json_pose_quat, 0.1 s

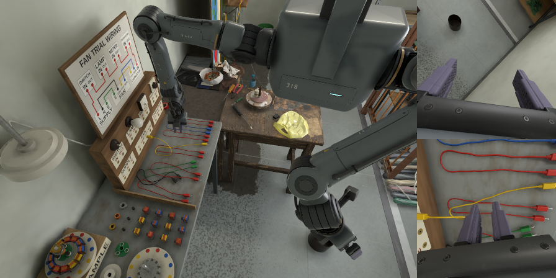R 65 -577 128, -4 -14 -99, -37 92 -12, 21. L 457 153 387, -22 48 -85, 67 71 22, 94. Camera 771 -65 1040, -59 -28 -76, -39 92 -4
{"right": {"position": [0.065, -0.577, 0.128], "rotation": [0.032, 0.186, -0.980, 0.067], "gripper": 0.021}, "left": {"position": [0.457, 0.153, 0.387], "rotation": [0.192, -0.331, -0.903, -0.193], "gripper": 0.094}}

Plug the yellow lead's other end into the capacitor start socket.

{"right": {"position": [0.057, -0.555, 0.119], "rotation": [0.061, 0.042, -0.997, -0.006]}, "left": {"position": [0.457, 0.152, 0.387], "rotation": [0.192, -0.331, -0.904, -0.193]}}
